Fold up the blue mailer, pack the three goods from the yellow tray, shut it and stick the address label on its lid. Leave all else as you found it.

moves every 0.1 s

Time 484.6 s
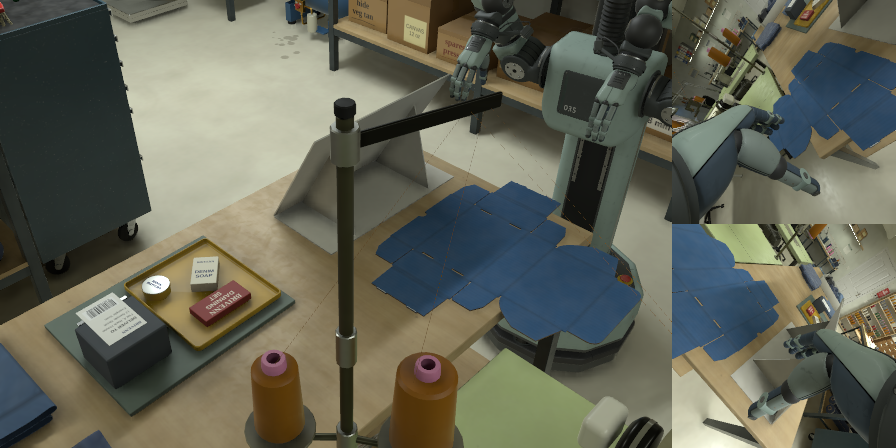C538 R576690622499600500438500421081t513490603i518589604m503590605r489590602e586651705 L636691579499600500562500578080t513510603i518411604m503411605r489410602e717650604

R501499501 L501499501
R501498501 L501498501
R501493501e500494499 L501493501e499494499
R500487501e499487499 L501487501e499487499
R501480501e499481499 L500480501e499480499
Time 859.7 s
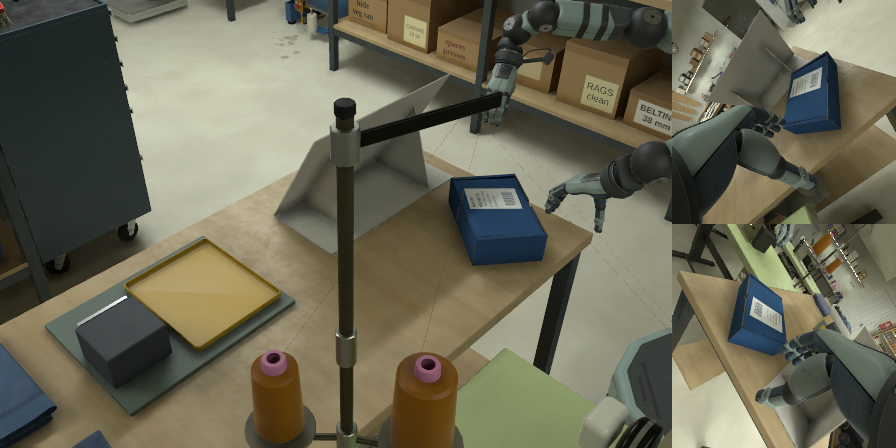C538 R593706619496599491456490411057t512505605i517574606m503574605r490575602e672660631 L609702515495600505572507431078t512506605i518415605m504416605r489415603e688624471

L501499500
L501499502500500500500e498504498
L501499501
hold
hold
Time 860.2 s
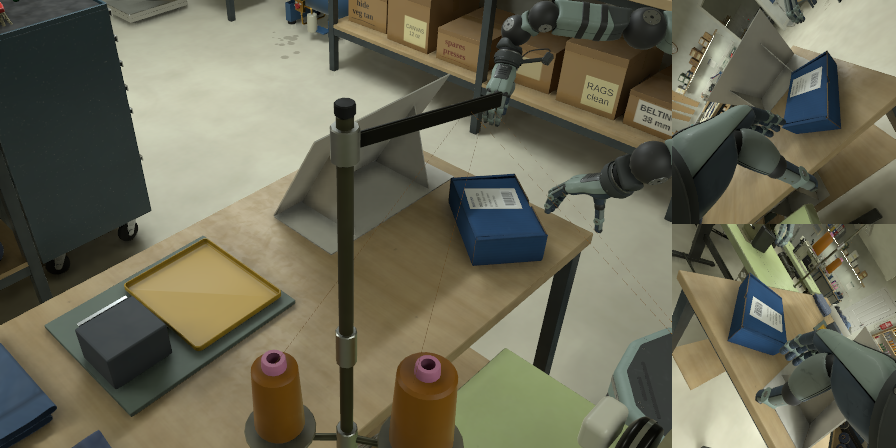C538 R593707619496599491456490411057t512505605i517574606m503574605r490575602e672660631 L609702515495600505572507431079t512506604i518415605m504415605r489415603e688624470

hold
hold
hold
hold
hold
hold
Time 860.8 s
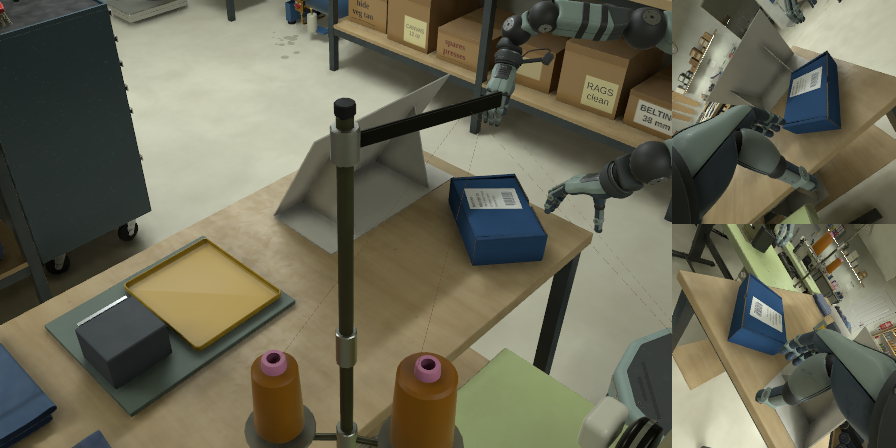C538 R593707619496599491456490411057t512505605i517574606m503574605r490575602e672660631 L609702515495600505572507431079t512506604i518415605m504415605r489415603e688624470

hold
hold
hold
hold
hold
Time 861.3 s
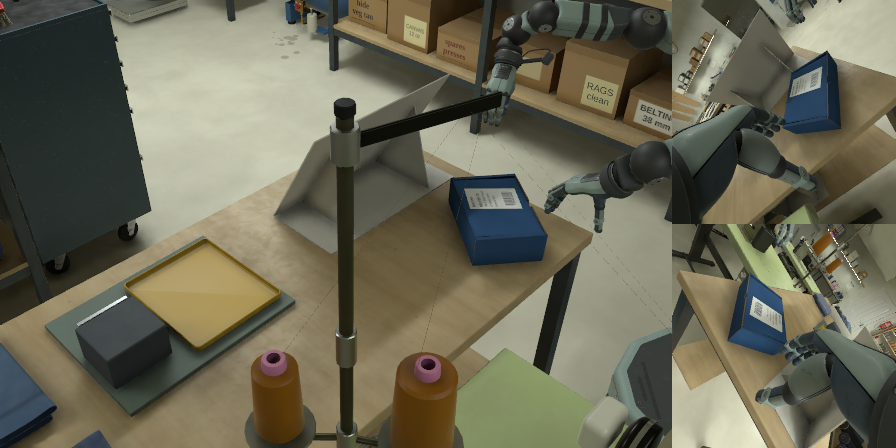C538 R593707619496599491456490411057t512505605i517574606m503574605r490575602e672660631 L609702515495600505572507431079t512506604i518415605m504415605r489415603e688624470

done
